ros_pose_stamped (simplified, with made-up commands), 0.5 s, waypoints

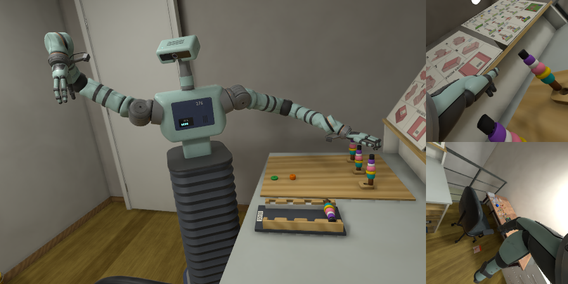R 337 -420 514, 0 0 -100, 100 0 0, 81, tips 13 -10 103, 18 89 104, 3 90 105. L 354 691 116, 40 27 -87, -72 -50 -48, 0, tips 54 -81 67, 20 -68 88, 4 -71 93. Base. Camera 1279 -111 565, -95 15 -29, 19 97 -13
right_pose: {position: {x: 0.3373, y: -0.4201, z: 0.5140}, orientation: {x: 0.707, y: 0.707, z: 0.001, w: 0.001}}
right_gripper: {position: 0.0806}
right_thumb: {thumb_x: 0.0126, thumb_y: -0.0104, thumb_z: 0.1033}
right_index: {index_x: 0.0178, index_y: 0.0890, index_z: 0.1043}
right_middle: {middle_x: 0.0034, middle_y: 0.0896, middle_z: 0.1053}
left_pose: {position: {x: 0.3536, y: 0.6911, z: 0.1157}, orientation: {x: -0.857, y: 0.450, z: -0.119, w: 0.220}}
left_gripper: {position: 0.0000}
left_thumb: {thumb_x: 0.0540, thumb_y: -0.0806, thumb_z: 0.0669}
left_index: {index_x: 0.0195, index_y: -0.0678, index_z: 0.0882}
left_middle: {middle_x: 0.0042, middle_y: -0.0706, middle_z: 0.0935}
base: {forward: 0.0000, left: 0.0000, turn_left: 0.000}

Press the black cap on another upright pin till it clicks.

right_pose: {position: {x: 0.3381, y: -0.4206, z: 0.5135}, orientation: {x: 0.707, y: 0.707, z: 0.002, w: 0.000}}
left_pose: {position: {x: 0.3514, y: 0.6915, z: 0.1082}, orientation: {x: -0.858, y: 0.448, z: -0.115, w: 0.223}}
left_thumb: {thumb_x: 0.0538, thumb_y: -0.0810, thumb_z: 0.0664}
left_index: {index_x: 0.0196, index_y: -0.0682, index_z: 0.0884}
left_middle: {middle_x: 0.0042, middle_y: -0.0704, middle_z: 0.0934}
base: {forward: -0.0001, left: 0.0000, turn_left: 0.000}
